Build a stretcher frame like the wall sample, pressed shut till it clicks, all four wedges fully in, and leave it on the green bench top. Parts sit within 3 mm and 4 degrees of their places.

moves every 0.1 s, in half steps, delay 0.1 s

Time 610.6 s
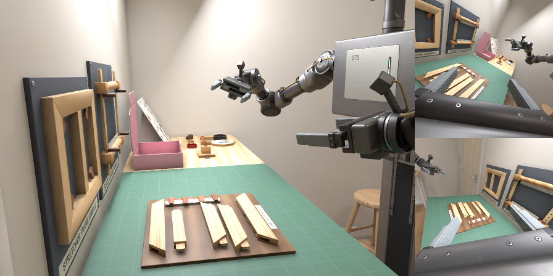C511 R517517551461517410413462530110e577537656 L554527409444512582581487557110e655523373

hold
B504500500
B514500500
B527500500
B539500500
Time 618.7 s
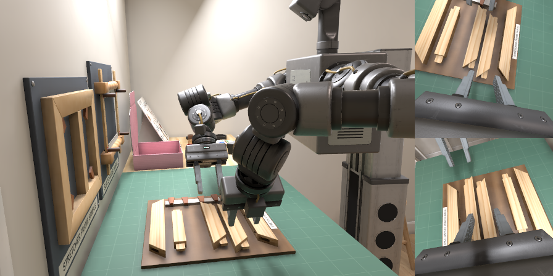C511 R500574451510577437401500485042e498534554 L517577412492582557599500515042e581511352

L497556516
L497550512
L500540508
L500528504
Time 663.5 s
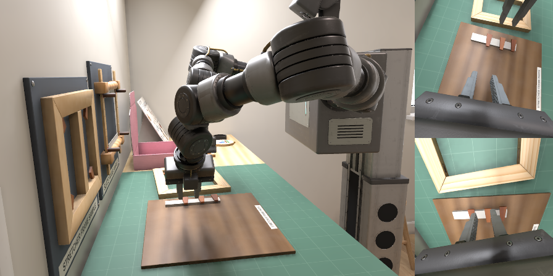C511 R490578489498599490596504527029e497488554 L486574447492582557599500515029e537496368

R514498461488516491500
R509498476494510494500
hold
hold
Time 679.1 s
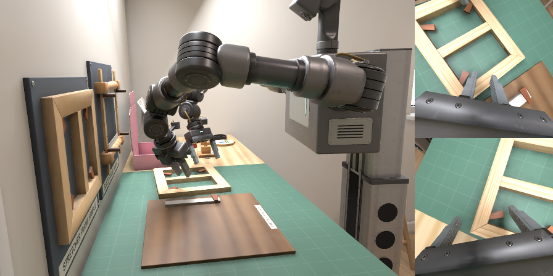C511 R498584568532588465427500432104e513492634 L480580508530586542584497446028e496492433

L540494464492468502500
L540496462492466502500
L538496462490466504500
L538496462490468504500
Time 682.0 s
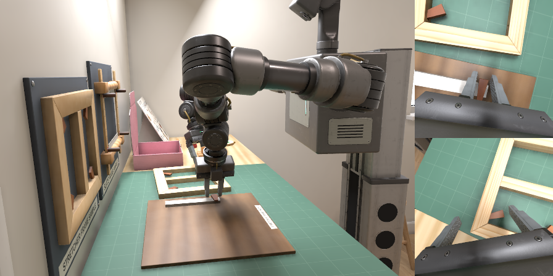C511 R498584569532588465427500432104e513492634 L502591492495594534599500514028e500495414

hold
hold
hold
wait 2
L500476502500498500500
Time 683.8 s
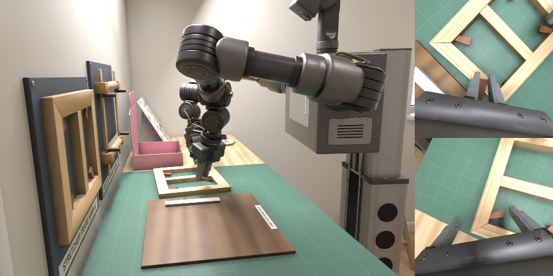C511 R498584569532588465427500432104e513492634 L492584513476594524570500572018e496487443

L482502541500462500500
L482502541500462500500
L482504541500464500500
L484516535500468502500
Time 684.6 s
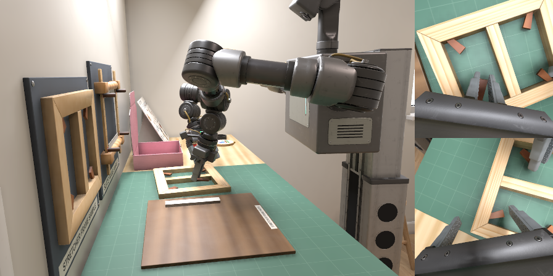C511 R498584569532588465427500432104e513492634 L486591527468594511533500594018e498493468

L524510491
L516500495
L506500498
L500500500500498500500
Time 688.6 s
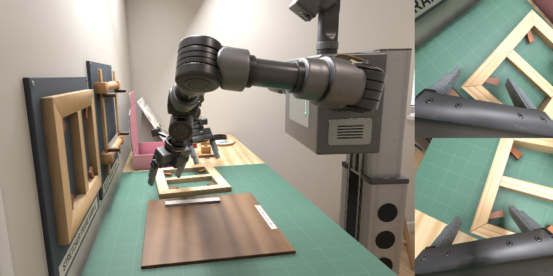C511 R498584568532588465427500432104e513492634 L462584511468588534573500569099e496494433

hold
R500520500500500500497 L502520500
R500540500 L502540500
R498542500 L500542500
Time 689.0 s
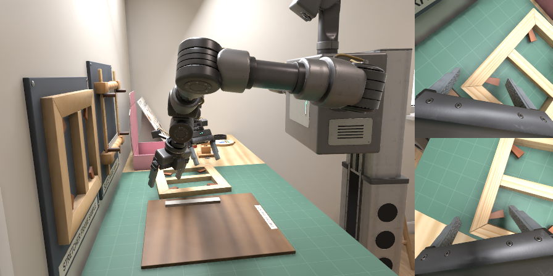C511 R498587568532588465427500432104e513493634 L462587511468588534573500569099e496495433

R498532500 L498530500500500500460
R500520500 L500520500500500500460
R502512500500500500460 L502512500500500500460
R500504500500500500460 L502506498500500500468
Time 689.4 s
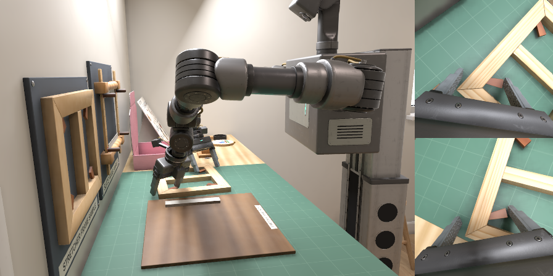C511 R498593568532588465427500432095e511498633 L462593511468588534573500569081e495500434

R502504502502500500467
hold
hold
R504504502500496498500
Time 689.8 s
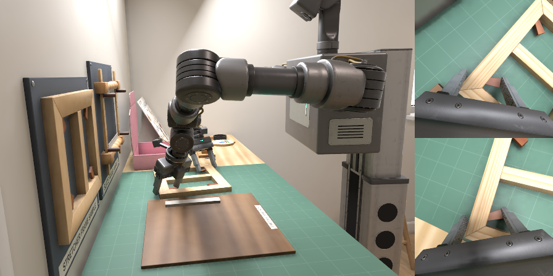C511 R497594568531588465426499433073e512498633 L462593511469588535574500567073e495501434

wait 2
R504504502500496498514 L496506496500496500514
hold
L496504496
hold
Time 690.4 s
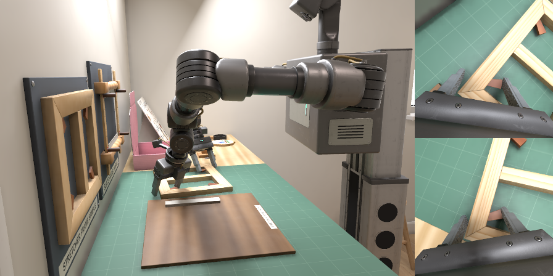C511 R498594568531588465426499433076e512498633 L462594510469588535574500568087e495501434

R500498500
hold
R500494500 L500494500
R498474502 L502474498
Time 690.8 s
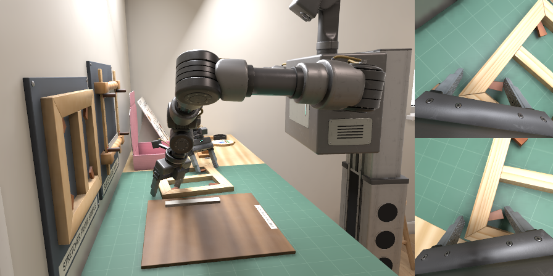C511 R498594569532588465427500432087e511498633 L462594510468588535573499568087e495501434

R494452502500500500513e508464504 L506454498500502502513
R482442499500510500500e510460502 L520442499500510502500
R470446497500520500500 L536444502500518500500
R456466492500528500500 L546466508500528498500
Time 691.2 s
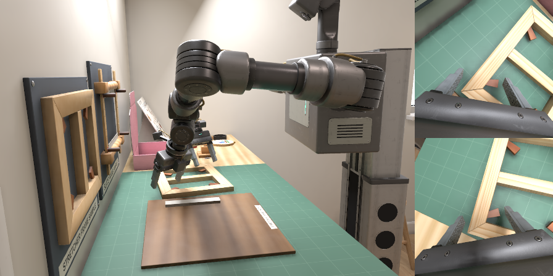C511 R496586569531588464425500434088e513493634 L464585510468588536575500566089e496495432

R449490487500532500500 L549490514500534500500e504484492
R445504485500534500500 L551506517500536500500
R445506483500536500500 L553506517500536500500
R447506485500536500500 L555504515500536500500
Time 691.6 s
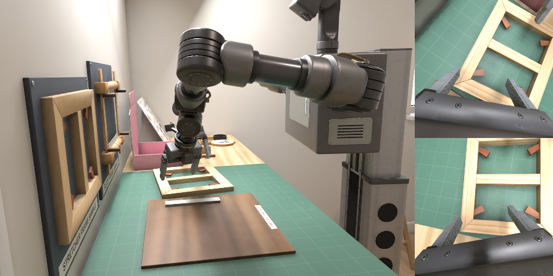C511 R485582566522588458412500453100e513493634 L474581513477588542588500547100e497491430

R447504485500536500500 L555504513500536500500
R449504485500536502500 L553504513500534498500
R447504485500536502500 L553506515500534498500
R447504485500534500500 L553506515500534500500
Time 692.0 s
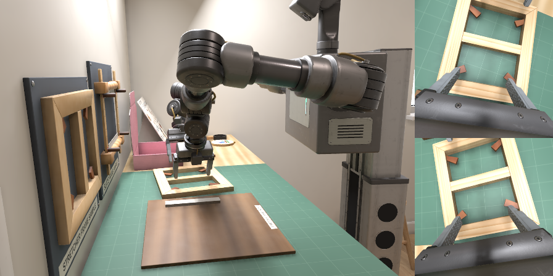C511 R474583563510588454402500478100e512496633 L486582516489588546598500522100e497491429

R445504485500534500500 L553504515500536500500
R447504485500536502500 L553502513500536500500
R447504487500536502500 L553504513500536500500e497498516
R450504490500534500500 L551504513500534500500e497496518
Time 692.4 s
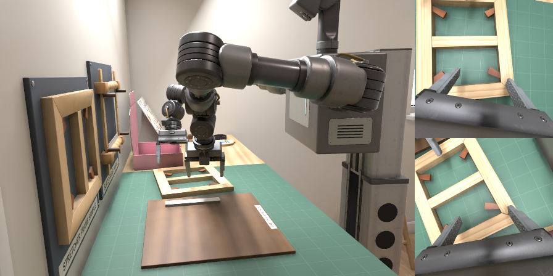C511 R462584560498588453400500504100e509499630 L497583519501588547600501496100e496492431

R456504490500530500500 L546504510500528500500e499494522
R466502492500522500500 L536502508500522498500e499498516
R476500495500514502500 L524500505500516498500
R488500495500508502500 L512500503
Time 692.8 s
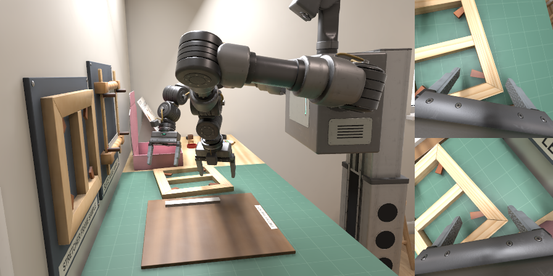C511 R452585558488588454403501526100e507502627 L507584521512588546597500475100e496491435

L504502500500502500500
hold
hold
R502520496500496500500 L506520502500496500500
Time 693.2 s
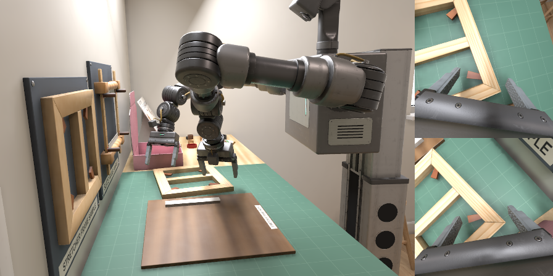C511 R451585558486588455404500529100e506502627 L508584522514588545596500471100e496492436

R502538492500492500500 L510538504500492500500
R500540494 L508540504
R500530498500498500460 L502530500500498500460
R500520500500500500460 L502520498500500500460
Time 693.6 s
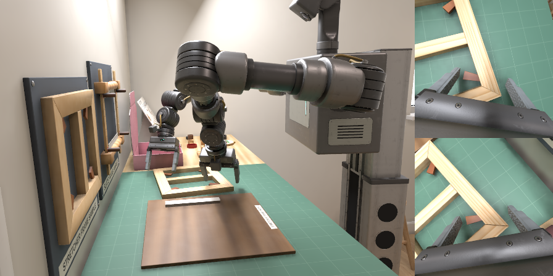C511 R451591556488588454403500526100e505506625 L510590522512588546597500474100e495497437

R502512500500500500460 L502512500500500500460
R500506500500500500465 L502508498500500500469
hold
hold
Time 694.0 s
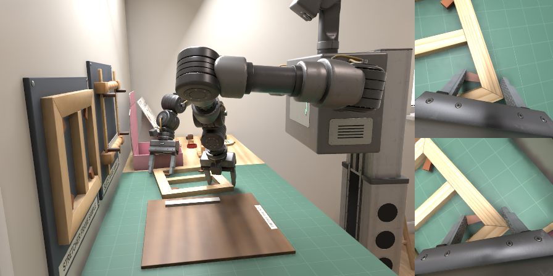C511 R452593556488588454403500525075e505507624 L510593522511588546597501475073e495499437

hold
hold
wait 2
R496506502500506500513 L502508498498504500514
hold
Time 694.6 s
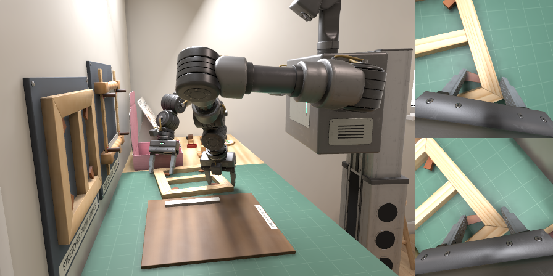C511 R452593556489588454403500523073e505507624 L510593522511588547597501476073e495499437

L502506498
hold
R502496498
hold
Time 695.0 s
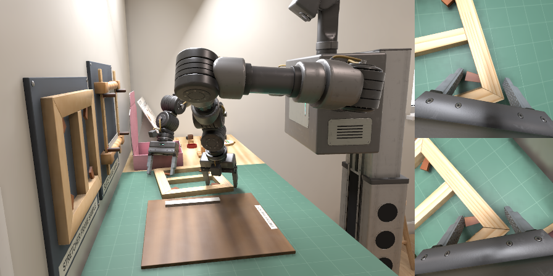C511 R451594557488588454403500526086e505508624 L510594522512588546597500475087e495500438

hold
hold
hold
L500500500
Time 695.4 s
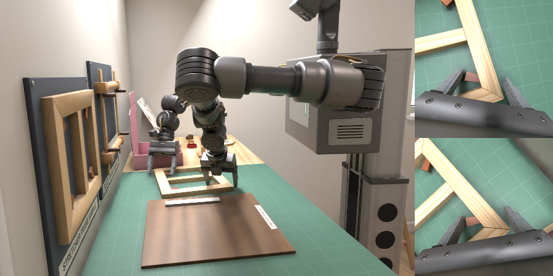C511 R451594556488588454403500526086e505508625 L510594522512588546597500475087e495499438

hold
hold
R500476504 L500476496
R502450506 L498450494
R504424510496500502500e517454523 L499426488506500498500
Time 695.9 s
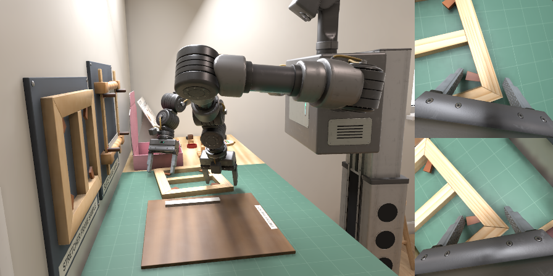C511 R451590557488588454403500526086e505507625 L510590522512588546597500475087e495498437

R505412516488500503500e528458537 L499414486512500497500
R507416518480500505500e540474552 L497416480518500495500
R507430520476500507500 L495428480524502493500
R503448518480500505500 L495448484522502493500
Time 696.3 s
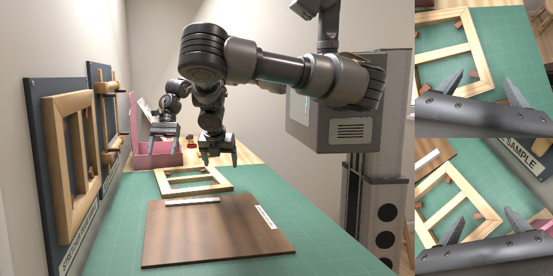C511 R452573560485582445403500526086e511498633 L509573518514583554597501475087e498488426

R501462512486498503500 L497464488516500495500e516496455
R502482504492498502500 L498482494e509494480
Le502500494
R500500500
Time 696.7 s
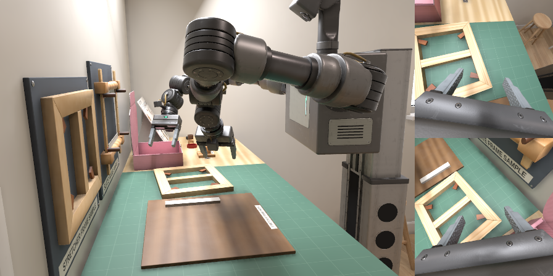C511 R453566562484577438403500525086e517498640 L508566516516577562597500474087e502488415

L498500500
hold
hold
hold
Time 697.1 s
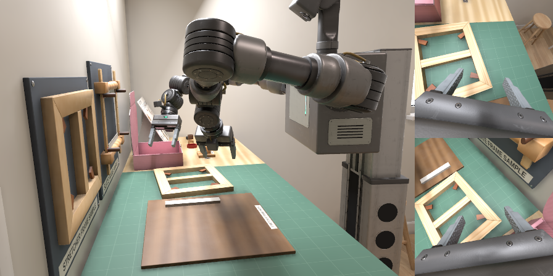C511 R453566563484577438403500525086e517498640 L508566516516577562597500474087e502488415

hold
hold
hold
hold
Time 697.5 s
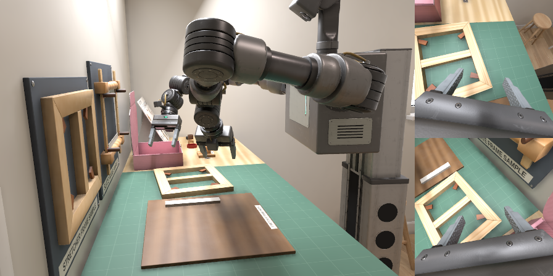C511 R453566563484577438403500525086e517498640 L508566516516577562597500475087e502488415

hold
hold
hold
hold
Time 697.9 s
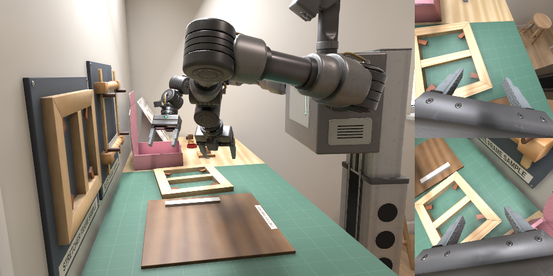C511 R453566563484577438403500525086e517498640 L508566516516577562597500475087e502488415

done
